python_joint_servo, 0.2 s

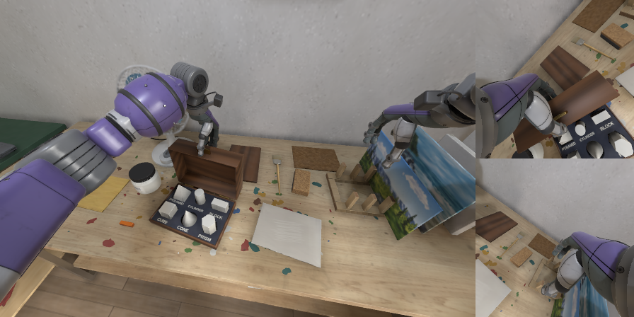R joints 78 81 -53 126 -112 80 -129, 411 -321 459, 0 1 -100, 99 -13 0, 69, tips 15 5 125, 24 89 126, 7 89 126, -10 40 66. L joints 82 19 -60 66 61 -94 17, 544 101 345, -42 16 -89, -83 31 45, 59, tips 15 -10 124, 21 -84 126, 4 -84 126, -12 -84 121. Torso joints 528. Base. Head 0 43. Camera 101 0 721, 73 0 -68, 0 -100 0
right.servo_j([1.359, 1.421, -0.927, 2.202, -1.960, 1.400, -2.247])
right.gripper.move(0.069)
right.move_thumb(0.015, 0.005, 0.125)
right.move_index(0.024, 0.089, 0.126)
right.move_middle(0.007, 0.089, 0.126)
right.move_ring(-0.010, 0.040, 0.066)
left.servo_j([1.429, 0.339, -1.041, 1.149, 1.057, -1.639, 0.302])
left.gripper.move(0.059)
left.move_thumb(0.015, -0.010, 0.124)
left.move_index(0.021, -0.084, 0.126)
left.move_middle(0.004, -0.084, 0.126)
left.move_ring(-0.012, -0.084, 0.121)
torso.move(0.528)
base.move(0.000, 0.000, 0.000)
head.move(0.001, 0.752)

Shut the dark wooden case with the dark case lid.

right.servo_j([1.357, 1.419, -0.929, 2.201, -1.962, 1.399, -2.247])
right.move_ring(-0.010, 0.041, 0.065)
left.servo_j([1.391, 0.431, -1.048, 1.325, 1.062, -1.608, 0.378])
left.move_middle(0.004, -0.084, 0.125)
left.move_ring(-0.012, -0.085, 0.121)
